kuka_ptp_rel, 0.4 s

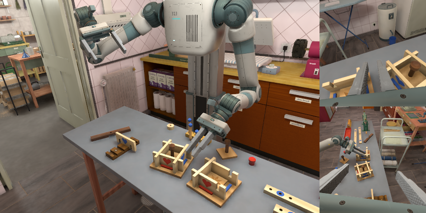R joints 43 47 -17 128 -82 84 -6, 499 -159 1302, 17 77 -62, 95 -30 -11, 128. L joints -18 9 7 125 -151 54 -21, 506 250 948, 79 -25 -55, -31 -95 0, 24. Torso joints 916. Base. Camera 1122 599 1491, -70 -57 -43, -60 80 -7

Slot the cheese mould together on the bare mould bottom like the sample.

L: PTP_REL {A1 3.03, A2 6.35, A3 -9.43, A4 -4.73, A5 14.12, A6 -6.92, A7 -10.68}
